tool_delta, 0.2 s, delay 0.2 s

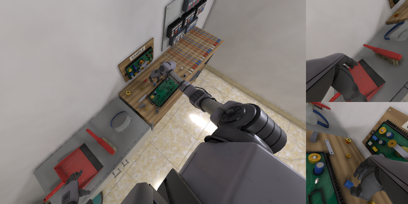R 16 795 509, 0 100 -1, -99 0 13, 27, tips 15 26 124, 22 67 125, 5 67 126, -11 40 66, -27 38 59. L -385 691 -213, -9 100 -1, 63 5 -78, 96, tips 15 12 123, 26 -105 124, 5 -106 125, -16 -106 122, -40 -102 103. Base. Camera 1666, 0 93 36, 100 0 0

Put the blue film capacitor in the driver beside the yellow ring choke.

R502500509500500500494t500505500i500497500m500495500r500500499l500500500 L500500500 B500500500
